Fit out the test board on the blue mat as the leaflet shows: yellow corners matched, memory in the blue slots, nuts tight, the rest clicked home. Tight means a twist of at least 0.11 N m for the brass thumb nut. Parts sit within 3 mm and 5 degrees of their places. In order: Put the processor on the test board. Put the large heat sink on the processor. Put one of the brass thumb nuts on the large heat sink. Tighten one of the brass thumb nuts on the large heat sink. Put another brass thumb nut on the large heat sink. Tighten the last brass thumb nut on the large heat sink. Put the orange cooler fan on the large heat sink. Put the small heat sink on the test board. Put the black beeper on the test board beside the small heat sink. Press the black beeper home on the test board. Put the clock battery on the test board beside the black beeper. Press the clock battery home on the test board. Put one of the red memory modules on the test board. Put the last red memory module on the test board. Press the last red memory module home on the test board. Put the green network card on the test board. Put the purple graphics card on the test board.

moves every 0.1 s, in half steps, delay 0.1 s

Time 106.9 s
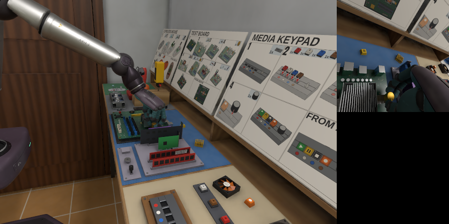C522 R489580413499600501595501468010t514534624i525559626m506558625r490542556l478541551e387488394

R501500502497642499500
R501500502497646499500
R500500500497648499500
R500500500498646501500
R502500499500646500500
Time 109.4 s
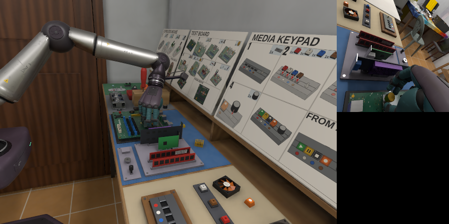C522 R490580413500600500488500401023t515528624i524566626m506566625r491540564l478539558e409510419

R497496499499352498500r500500502l501500501
R497498499500352500500
R496498499500352500500
R496498499499360498500
R495498497501374497500
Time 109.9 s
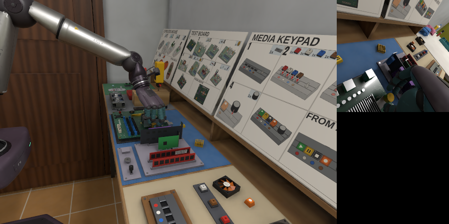C522 R490580413498600499586501448023t515527625i524566626m507566625r491540566l479539559e389490401

R497498497501386497500
R499498496502396499500
R501496496502402499500
R501496496502406499500
R501496496501404497500
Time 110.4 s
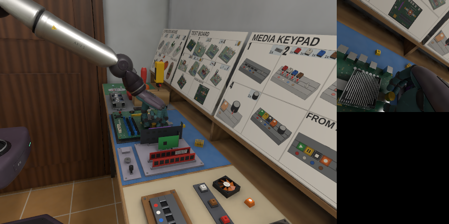C522 R489580413498600499599502514023t515527625i524566626m507566625r491540566l479539559e388487386

R501496497504400499500
R501494497504394499500e560538376
R501494497504382501500
R501492497504370501500
R503494497504360501500
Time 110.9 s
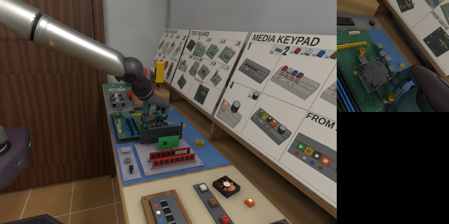C522 R489580413499600497563502578023t515527625i524566626m507566625r491540566l479539559e398491364

R503494497504354501500t500505500i499495500m500497500
R501498496504352501500t500507500i499494500m500495500
R499500498503352501500i500494499
R499504498503354503500t500505499i500495499m500495500
R499504498501358504500i500497499m500499499
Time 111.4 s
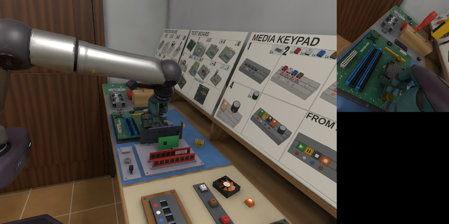C522 R490580413501600499466501594014t515532625i524561626m507561625r491540566l479539559e421511353

R499504498499394504500t501511496i499494498m499498498r500500498l500500499
R497504497499444503500t501517494i498491497m499495497r500500497l500500497
R497504497499516503500t501517494i498490497
R497502497498578501500r500500497l501500498
R497502497500620500500m500495498r500500497l501501498
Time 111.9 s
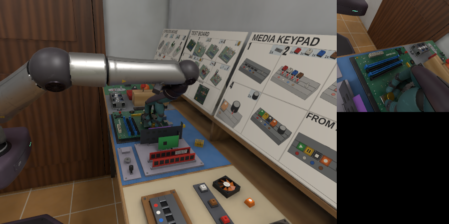C522 R490580413500600500432500573010t514535624i524560625m506560624r491540563l479539556e431522360

R497502499500640500500l500501498
R497502499500646500500r499500497l500500498
R497502499500648500500t503516495m500494498l500500498
R496502499500648500500r500501497l500500498
R497502499501646497500
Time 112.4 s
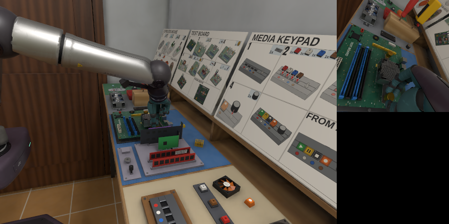C522 R490580413499600499515501599010t514534624i524559625m506560624r490540559l479540553e414506352

R497504499501634497500t504517494r500501498l500501498
R497504499499620498500
R497504499499608498500
R497504499499600498500r500502499
R497502499499594498500
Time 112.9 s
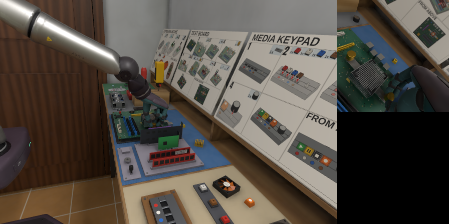C522 R490580413499600499587501550010t514534624i524559625m506560624r490541557l478541551e394489369

R497502499500590500500
R498504501500592500500
R498504501498596501500
R498502501497602499500
R500502500496614499500
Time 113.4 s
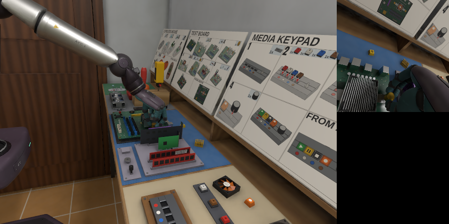C522 R489580413499600501598501479010t514535624i524559625m506560624r490543556l478541551e387487394

R499502498496628499500
R499502498496640499500e555556602
R499502498498646501500
R499502498498646501500
R499502498498646501500
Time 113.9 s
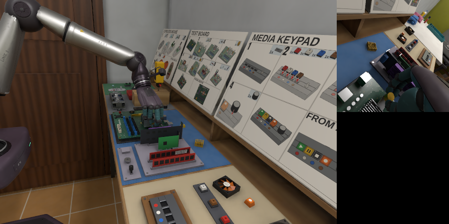C522 R490580413500600501548501412010t514534624i524559625m506560624r490543556l478541551e393495410

R499502498499646503500
R499502498499644503500t505517494i498491496m500495498r499501500
R499502498499608503500
R499502498499564503500
hold
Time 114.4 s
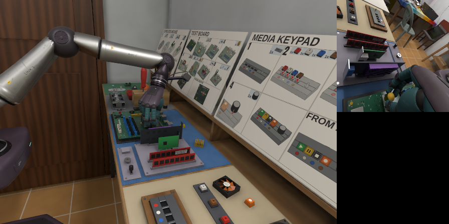C522 R490580414501600500455500411010t514534624i524559625m506560624r490543556l478541551e414515420

hold
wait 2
Rt503510497i498494498m500497499
Rt501502500i500499500m500499500
Rt500498500i500502500m500502500
Rt500497500i500504500m500504500
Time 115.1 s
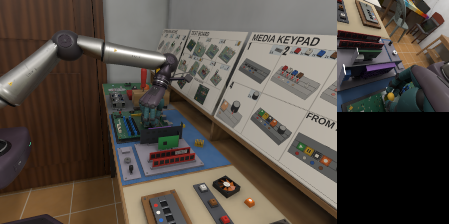C522 R490580413501600500452500412012t514533624i524560625m506560624r490543556l478541551e415516420

Rt500497500i500504500m500504500
Rm500503500
Rt501498500i500502500m500501500r500499502l500499501
Rt501498500m500501500r500498506l501497503
R497498499500482500500i500501500m500501501r500499504l501498505
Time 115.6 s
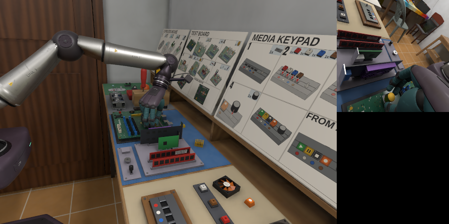C522 R490580413500600499452500412020t514529624i524564625m506565624r490543557l478541552e416516420

R497496499500440500500i500501500r500497504
R497494499500396500500r500498504l500500502
R496492499500368500500r500499504l500500502
R495494497500356500500r500501503e397400453
R495496497500354500500l501500502
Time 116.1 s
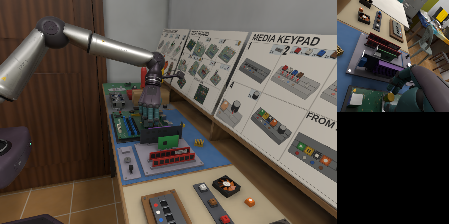C522 R490580413500600500505500400022t514528624i524565625m506566625r490540565l478539557e405507419

R497498497500352500500r500500501
R496498499500352500500l500500502
R496498499500358500500
R496498499499370498500
R497498499501382497500
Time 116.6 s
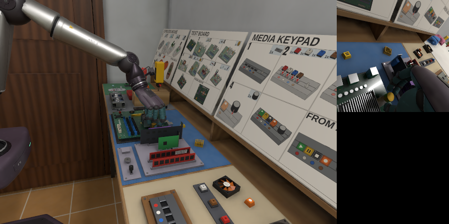C522 R489580413498600500588501453022t514528624i524565625m506566625r490540566l478539560e389490402

R499498498501394497500
R501496496501400497500
R500496494501406497500
R501496496502406499500
R501496496502404499500
